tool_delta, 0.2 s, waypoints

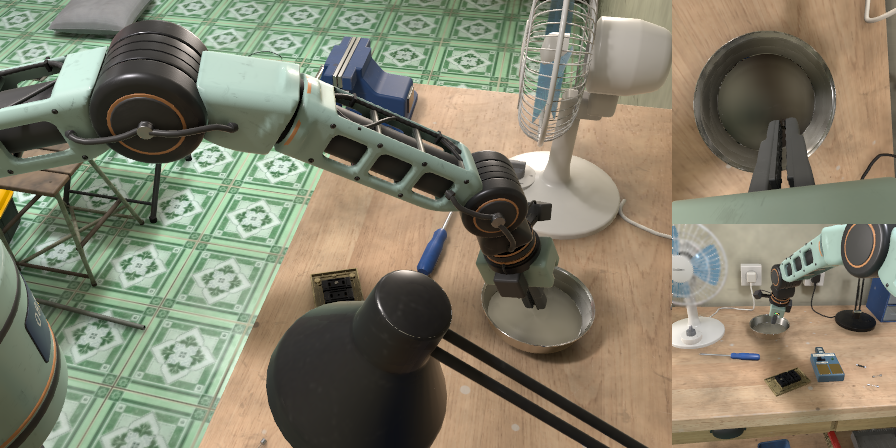R 233 734 589, 39 92 2, 84 -35 -41, 5. Camera 775, -4 69 72, 100 5 0

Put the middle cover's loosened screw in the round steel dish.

R498495520500500500495
